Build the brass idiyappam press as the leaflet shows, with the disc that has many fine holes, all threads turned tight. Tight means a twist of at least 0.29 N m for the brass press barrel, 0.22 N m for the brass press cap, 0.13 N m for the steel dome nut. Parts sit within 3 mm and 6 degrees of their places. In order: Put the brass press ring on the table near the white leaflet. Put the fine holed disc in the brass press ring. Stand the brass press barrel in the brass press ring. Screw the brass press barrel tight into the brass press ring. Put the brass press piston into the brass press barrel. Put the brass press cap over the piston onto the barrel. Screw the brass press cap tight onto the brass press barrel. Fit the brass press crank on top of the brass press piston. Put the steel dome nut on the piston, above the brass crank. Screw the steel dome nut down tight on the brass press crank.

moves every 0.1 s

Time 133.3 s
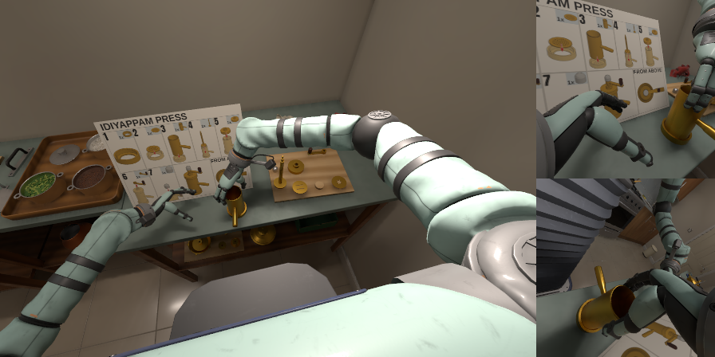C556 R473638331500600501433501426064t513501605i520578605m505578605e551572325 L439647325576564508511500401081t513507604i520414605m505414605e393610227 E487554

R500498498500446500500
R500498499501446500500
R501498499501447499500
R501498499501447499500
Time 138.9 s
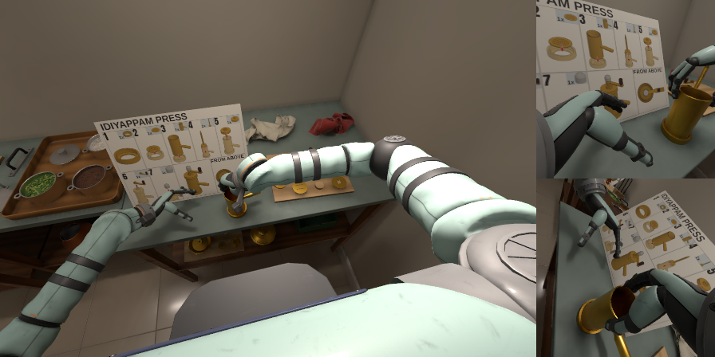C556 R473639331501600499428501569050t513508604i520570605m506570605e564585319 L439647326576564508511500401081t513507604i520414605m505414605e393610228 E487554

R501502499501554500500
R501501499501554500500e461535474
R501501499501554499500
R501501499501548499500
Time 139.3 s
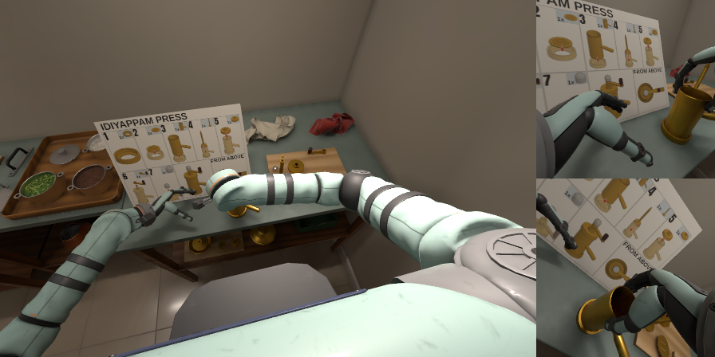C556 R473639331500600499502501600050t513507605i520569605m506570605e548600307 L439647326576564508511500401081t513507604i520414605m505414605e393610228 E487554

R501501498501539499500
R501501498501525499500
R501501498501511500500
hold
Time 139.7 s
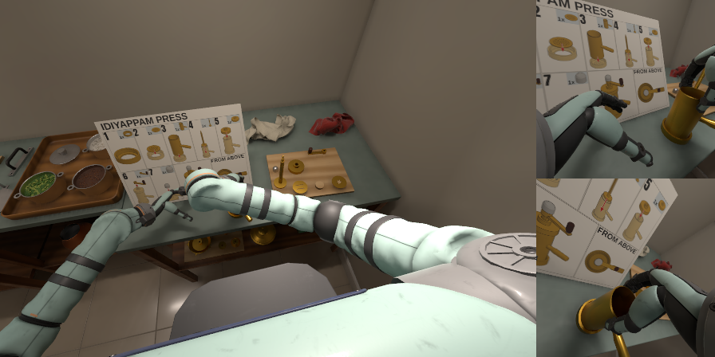C556 R474639331500600499540501592050t513508605i520570605m505570605e537608295 L439647326576564508511500401081t513507604i520414605m505414605e393610228 E487554

R501501499500501500500
hold
hold
Rt501510500i499495500m500495500
Rt500499500i500499500m500499500
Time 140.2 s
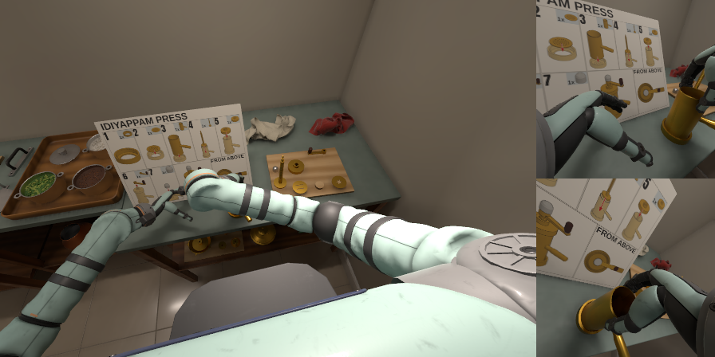C556 R473639331500600499541501591051t513507605i520570605m505570605e536608295 L439647326576564508511500401081t513507604i520414605m505414605e393610228 E487554

Ri500501500m500501500
Rt500499500i500502500m500502500
Rt500498500i500502500m500502500
Rt500497500i500503500m500502500
Rt500495500i500506500m500505500
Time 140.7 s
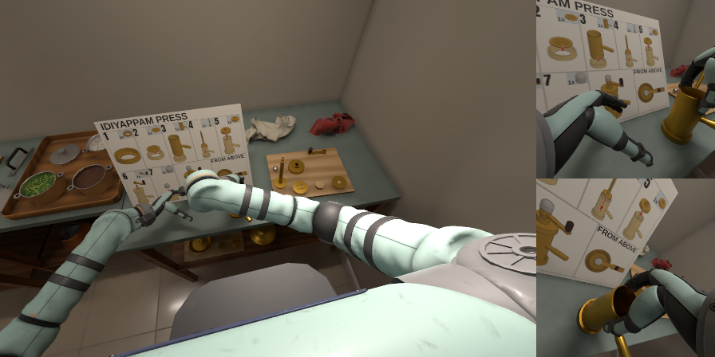C556 R473639331500600499541501591056t513504605i520573605m506573605e536608295 L439647326576564508511500401081t513507604i520414605m505414605e393610228 E487554

Ri500505500
Rt500498500
hold
R501499499500493500500e508494512
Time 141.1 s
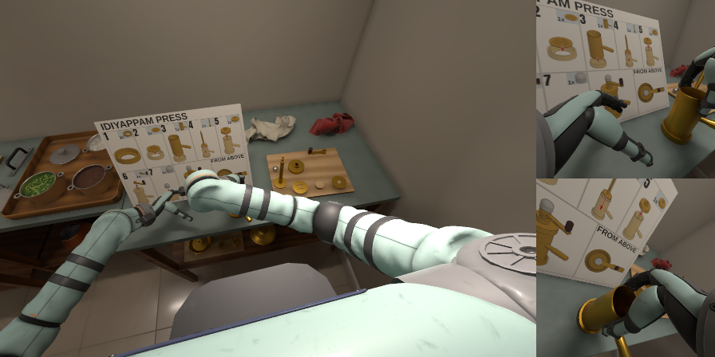C556 R473639331500600499541501591064t513501605i520578605m506577605e536608295 L439647326576564508511500401081t513507604i520414605m505414605e393610228 E487554

R501498499500481500500
R501498500500468500500
R502498500500456501500
R502497499499449501500
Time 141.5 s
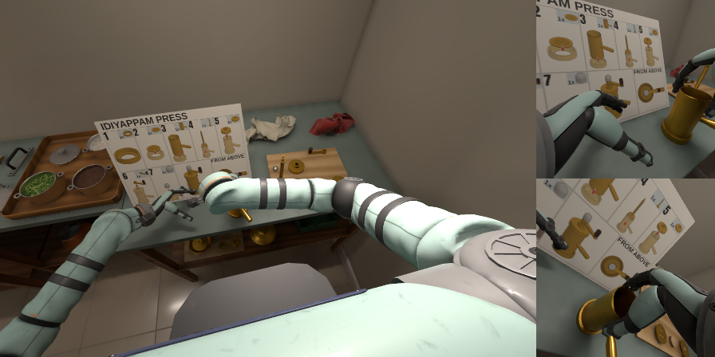C556 R473639331501600500496500600064t513501605i520578605m506577605e550599309 L439646326576564508511500401081t513507604i520414605m505414605e393610228 E487554

R502497499499447500500e540462531
R501497499499446500500
R501496498499446500500
R501496499499446500500
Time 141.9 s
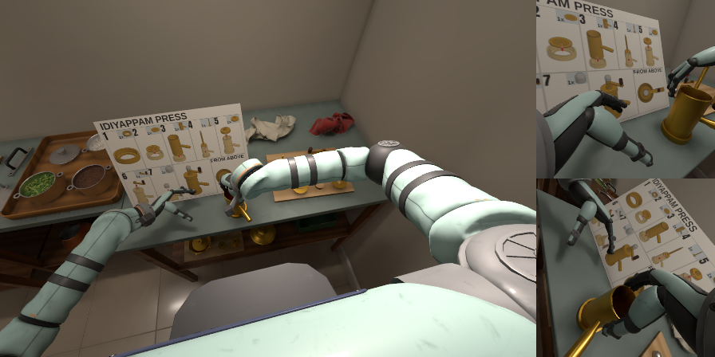C556 R473639330502600500425501566064t513501605i520578605m506577605e564583319 L439646325576564508511500401081t513507604i520414605m505414605e393609227 E487554

R501497499498446501500
R501497499498449501500e494453518
R500496501499454501500
R500496503500457501500
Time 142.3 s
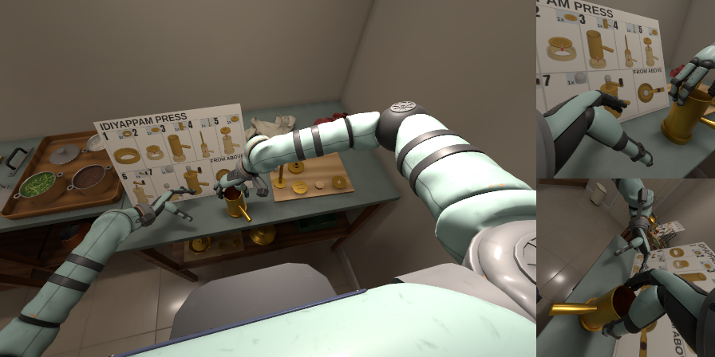C556 R474638330502600501400502494064t513501605i520578605m506577605e563566326 L439646325576564508511500401081t513507604i520414605m505414605e393609227 E487554

R499497501500453501500
R500498498499448501500
R500498497498447501500
R500498498499447500500
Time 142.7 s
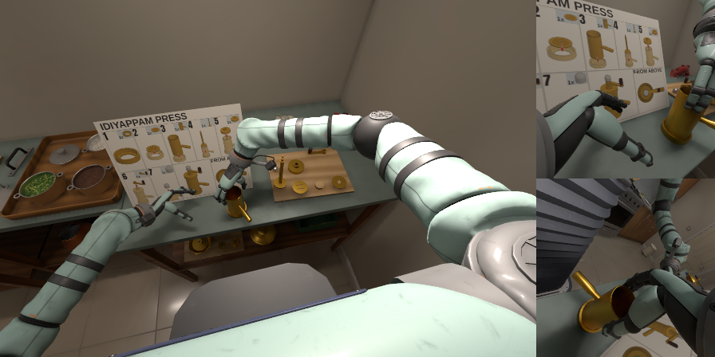C556 R474638330500600501432501427064t513501605i520578605m506577605e552572325 L439646325576564508511500401081t513507604i520414605m505414605e393609227 E487554

R500498499500447500500
R500498499500447500500
R500498498501447500500
R501498499502446500500
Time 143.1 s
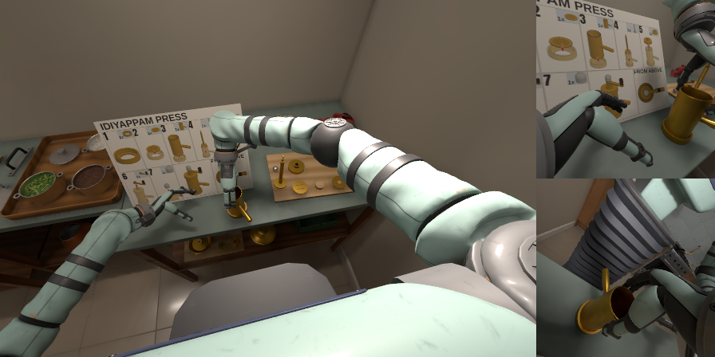C556 R474638330498600500506500400064t513501605i520578605m506577605e530573320 L439646325576564508511500401081t513507604i520414605m505414605e393609227 E487554

R501499499502446499500
R502499499501447499500
R502498499501447499500e477495487
R501498500502447499500
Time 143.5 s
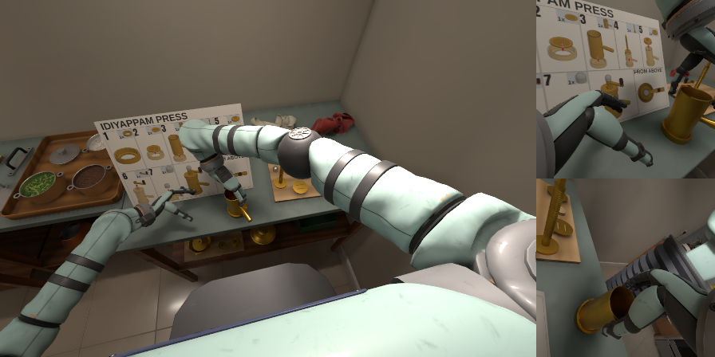C556 R474638330498600499577500436064t513501605i520578605m506577605e515571313 L439646325576564508511500401081t513507604i520414605m505414605e393609227 E487554

R501498500502447500500e499495501
R502499499501447500500
R502499499501447500500
R501498499500449500500
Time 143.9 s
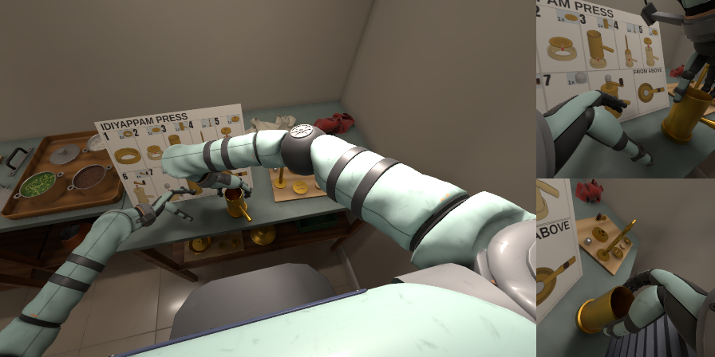C556 R474638331499600499599501514064t513501605i520578605m506577605e519571315 L440647325576564508511500401081t513507604i520414605m505414605e394610227 E487554

R501498499500458500500
R501499499500469500500
R501499499500484500500
R501499499500495500500
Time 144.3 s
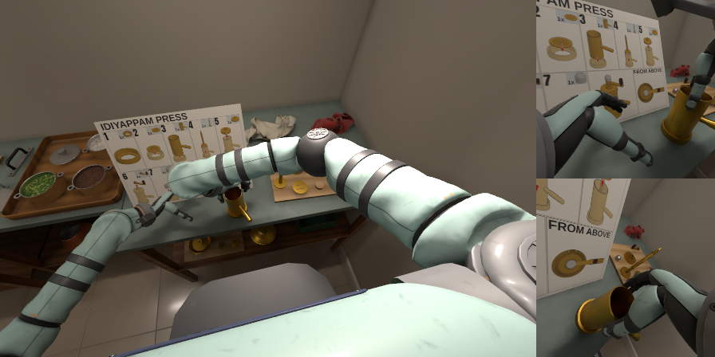C556 R473638330500600499581501558064t513501605i520578605m506577605e526575317 L439647325576564508511500401081t513507604i520414605m505414605e393610227 E487554

hold
hold
Rt500502500i500497500m500497500
Rt500504500i500495500m500495500
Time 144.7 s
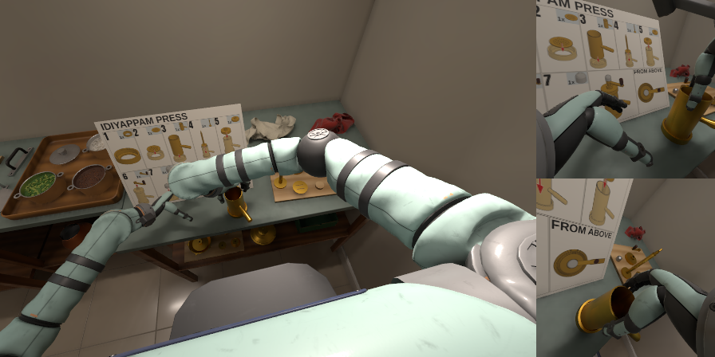C556 R474638330500600499581501559062t513502605i520576605m505576605e526576317 L439647325576564508511500401081t513507604i520414605m505414605e393610227 E487554

Rt500504500i500495500m500495500
Rt500504500i500495500m500495500
Rt500504500i500495500m500495500
Rt500504500i500495500m500500501
Rt499500500i500499500m500499500
R501498499t500507500i500497500m500496499
Rt500514499i499493500m500492498
Rt501520498i499490499m500490498
R501499499
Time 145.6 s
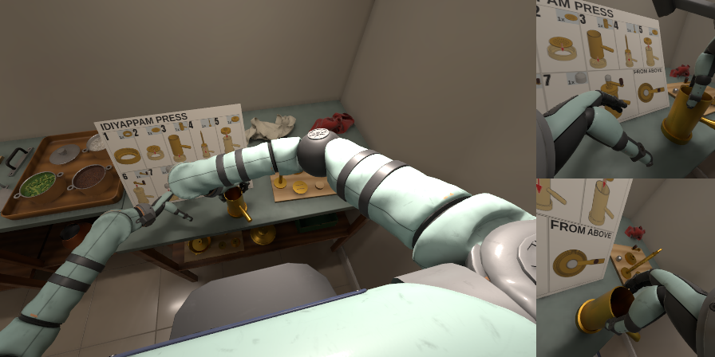C556 R474638330500600499581501559050t513508605i520570605m505571605e526576317 L439647325576564508511500401081t513507604i520414605m505414605e393610227 E487554

R501501499t501520497i499489499m500489498
R501503499501502500500
R501502499500513500500
R501502499500525500500
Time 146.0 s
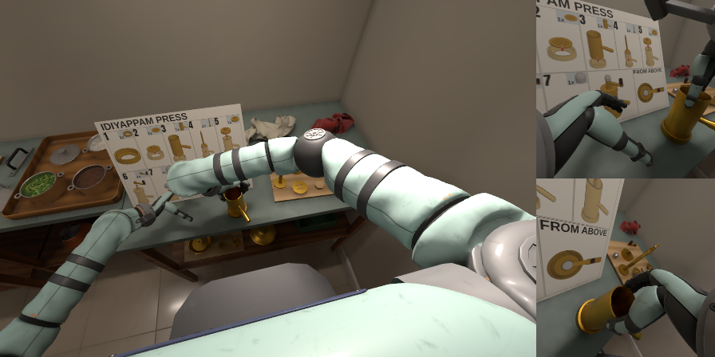C556 R473639331500600499588501547050t512508604i520570605m506570605e524575317 L439647326576564508511500401081t513507604i520414605m505414605e393610228 E487554

R501502499500538500500
R502502499500549500500
R501502499500553500500
R501501499500554500500
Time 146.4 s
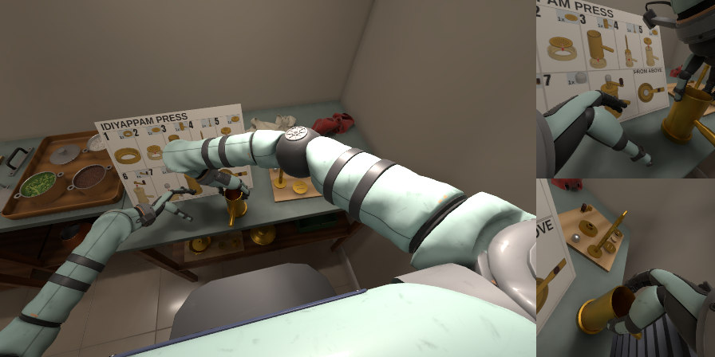C556 R474639331500600500597500476049t512508604i520570605m506570605e515571313 L439647326576564508511500401081t513507604i520414605m505414605e393610228 E487554

R501501499500554501500
R501502499500554501500
R501502499500554500500t503519498
R501501499500554500500
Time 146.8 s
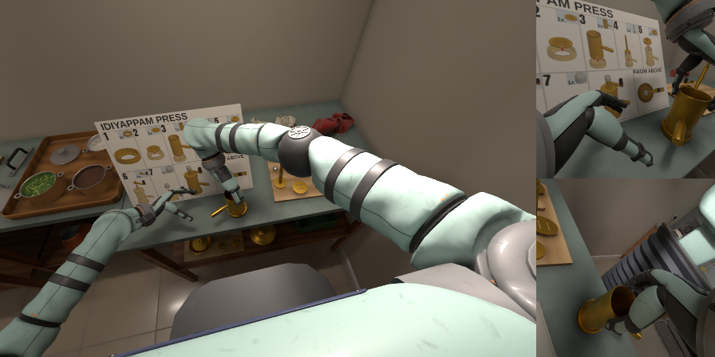C556 R473639331499600501549501413050t513508604i521570605m506570605e516571314 L439647326576564508511500401081t513507604i520414605m505414605e393610228 E487554

R502501499500553500500
R502502500500553500500
R502502500500554501500
R502502499500554501500
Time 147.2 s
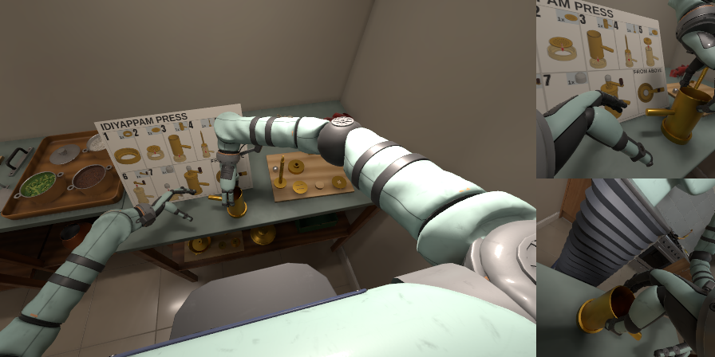C556 R473639331500600502470502404050t513508604i520570605m506570604e536573322 L439647326576564508511500401081t513507604i520414605m505414605e393610228 E487554

R502502500499554501500
R502502500499554501500
R502502500500554500500
R502502500501554500500
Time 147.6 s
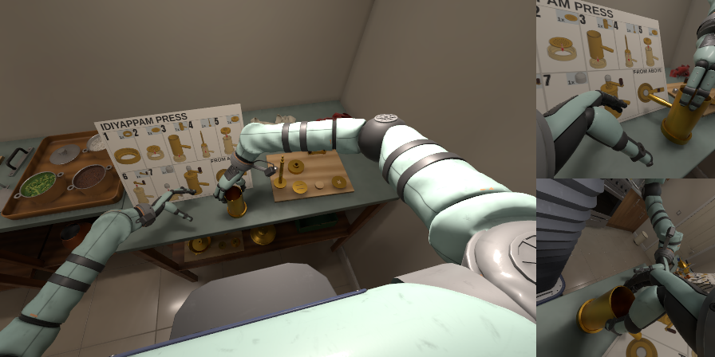C556 R473639331502600501410502457050t513508604i520570605m506570604e557573325 L439647326576564508511500401081t513507604i520414605m505414605e393610228 E487554

R502502500500549501500
R503502499499544501500e515492501
R502502498499544500500e514517493
R502502498500548500500t504520498
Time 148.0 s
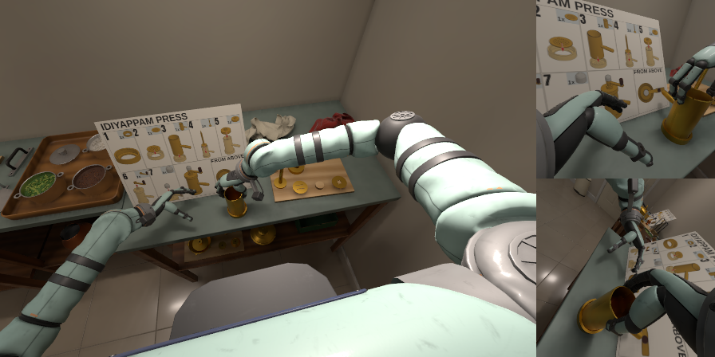C556 R473639330502600499403502525049t512508604i520569605m505570604e565571324 L439647326576564508511500401081t513507604i520414605m505414605e393609228 E487554

R502502499501551501500
R501502499501553501500
R501502499501554500500
R501502500501555499500
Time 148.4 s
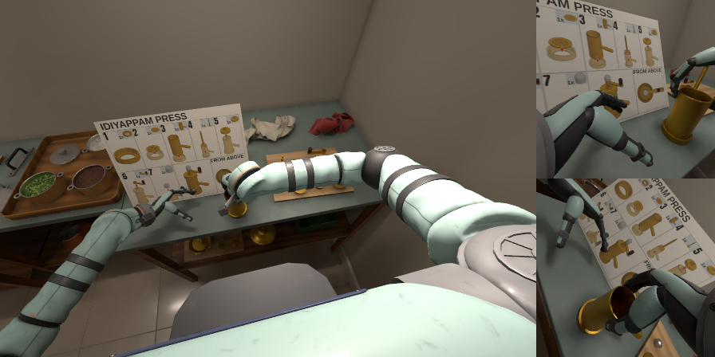C556 R473639331501600499450502587050t512507604i521569605m506570605e561588318 L439646326576564508511500401081t513507604i520414605m505414605e393609228 E487554

R500501500501555499500
R500501499501554500500
R501501499501549500500e457532463
R502501498501540499500
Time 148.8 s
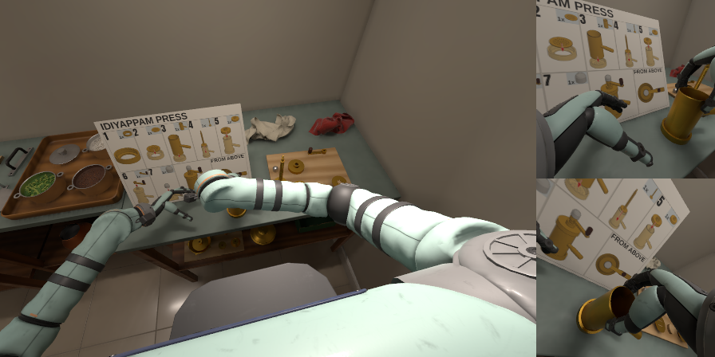C556 R473639331500600498524502597050t513507604i521569605m506570605e544603304 L439646326576564508511500401081t513507604i520414605m505414605e393610228 E487554

R502502498501527499500
R502502498501513499500
Rt505521497m499491499
hold
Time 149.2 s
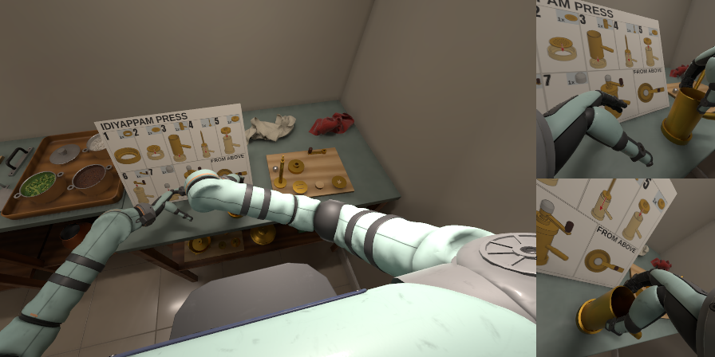C556 R474639331500600499540501591049t513508604i521569605m505570605e537608296 L439646326576564508511500401081t513507604i520414605m505414605e393610228 E487554

hold
Rt503511500i499494500m500495500
Rt500501500i500499500m500499500
Rt500499500i500501500m500501500
R501501500t500499500i500501500m500501500
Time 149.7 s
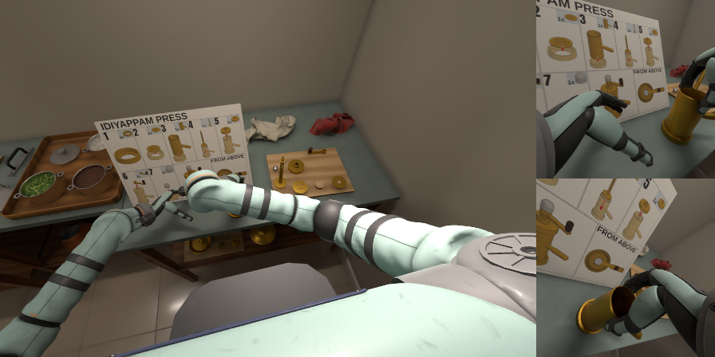C556 R474639331500600499541500591052t513506604i521571605m505571605e537608296 L439646326576564508511500401081t513507604i520414605m505414605e393610228 E487554

Rt500498500i500502500m500502500
Rt500498500i500503500m500503500
Rt500494500i500506500m500506500
Rt500496500
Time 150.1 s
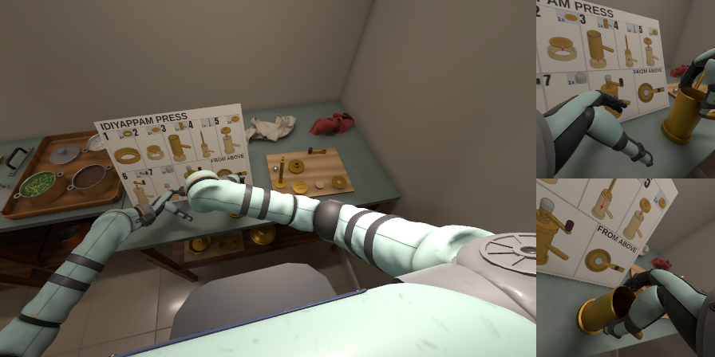C556 R474640331501600499541500591061t513502604i521575605m505575605e537608296 L439646326576564508511500401081t513507604i520414605m505414605e393609228 E487554

hold
Ri499501500
R501497499500491500500
R501495500500473500500e528481533
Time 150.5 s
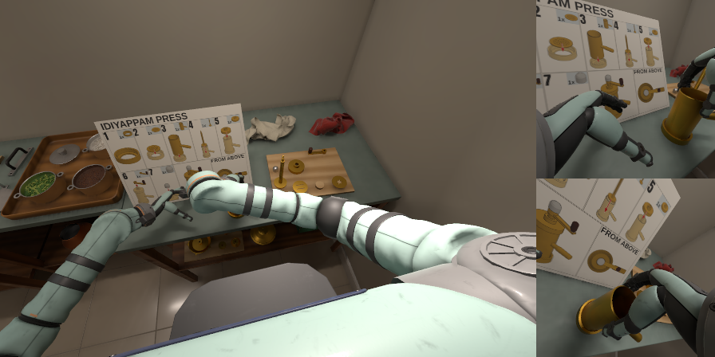C556 R473639331501600500530500595064t513500604i520577605m505577605e538607298 L439646326576564508511500401081t513507604i520414605m505414605e393609228 E487554

R502495500500460501500t500501500e540469544
R503497500499455501500
R502497499499463500500
R501497499500481500500
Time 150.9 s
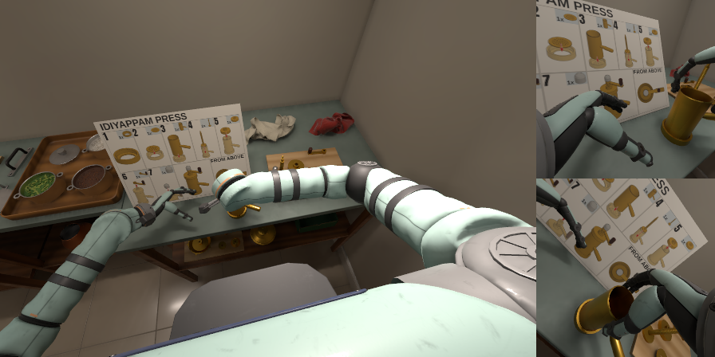C556 R473638330501600500474500597064t513501604i520577605m505577605e553595312 L439646325576564508511500401081t513507604i520414605m505414605e393609227 E487554

hold
hold
hold
hold
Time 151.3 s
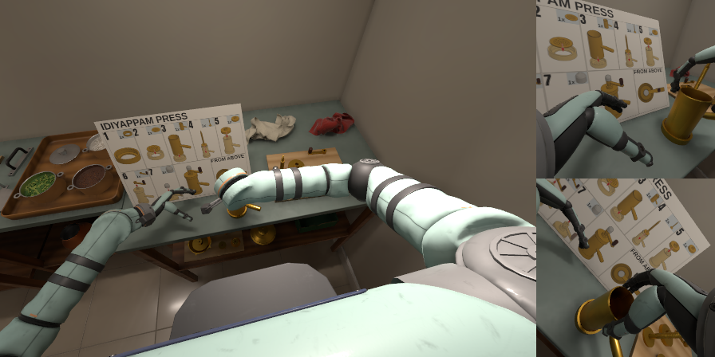C556 R474638331501600500473500596064t513501604i520577605m505577605e555594313 L439646326576564508511500401081t513507604i520414605m505414605e393609228 E487554

Rt500503500i500498500m500498500
Rt500506500i500495500m500495500
Ri500495500
Rt500505500i500495500m500495500
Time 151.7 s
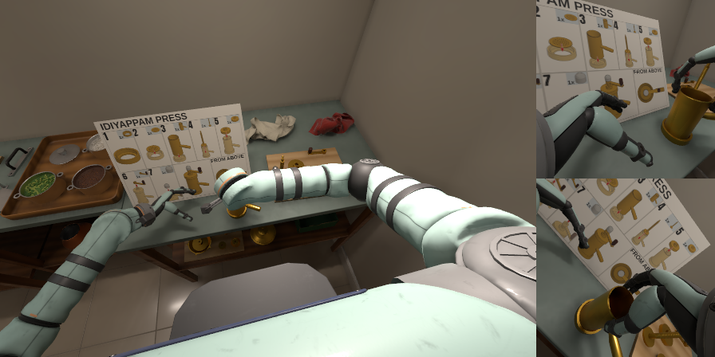C556 R474638331501600500473500596055t513505604i520573605m505573605e555594313 L439646325576564508511500401081t513507604i520414605m505414605e393609227 E487554

Rt500501500i500495500m500495500
Rt500499500i500495500m500495500
Ri501500500m500495500
Rt500505500i500499500m500499500
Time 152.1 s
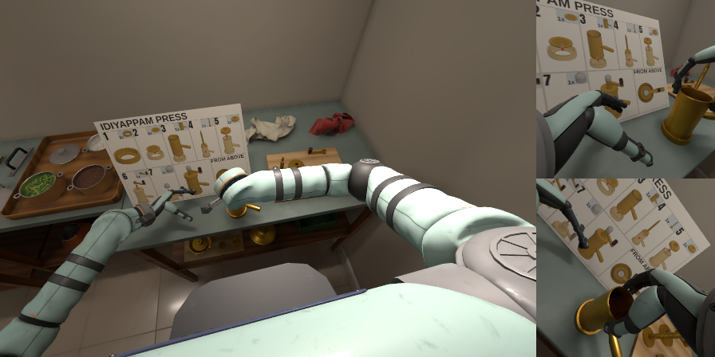C556 R474638331501600500473500596053t513504604i520571605m505569605e555594313 L439646325576564508511500401081t513507604i520414605m505414605e393609227 E487554

Rt501514500i499495500m500497500
Rt501521498i499491499m500493498
R501499499t501521498i499490499m500492498
R501501500t501521497i499489499m500490498
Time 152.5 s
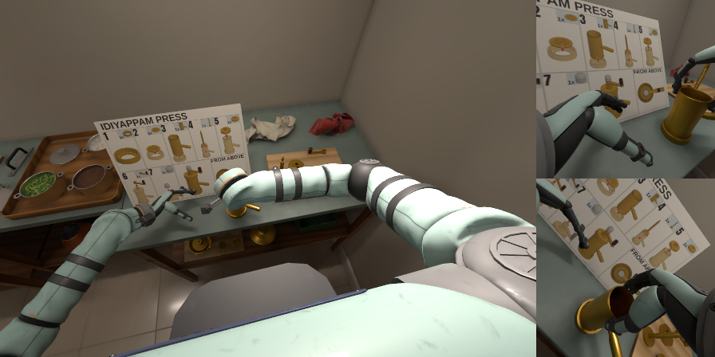C556 R473638331501600500473500596050t513507605i520570605m505569605e555594313 L439646326576564508511500401081t513507604i520414605m505414605e393609228 E487554

R501503500500502500500
R501503500499516500500
R501503500499531500500e475520481
R501503499500525500500
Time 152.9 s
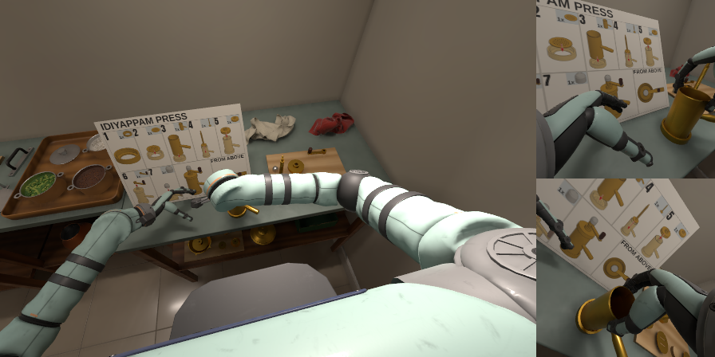C556 R473639331500600499501501600049t509508604i520569605m506569605e549598310 L439647326576564508511500401081t513507604i520414605m505414605e393610228 E487554

R501502498t505521497
R502502498500503500500t507521498
hold
hold
